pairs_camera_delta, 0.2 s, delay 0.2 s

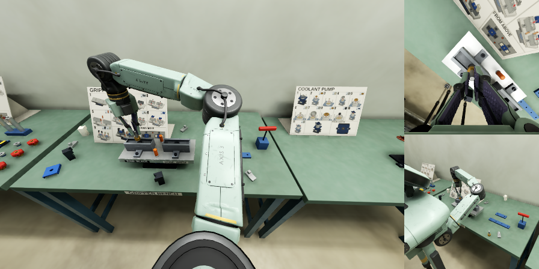R -285 -17 564, 0 76 66, 72 -45 52, 9. Base. Head 1 41. Camera 538, 0 -76 -65

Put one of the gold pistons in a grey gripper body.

position x=+0 y=+12 z=+12 rotation rx=+0.1 ry=+0.0 rz=+0.1 grip=-9 | base forward=+0 left=+0 turn_left=+0.0
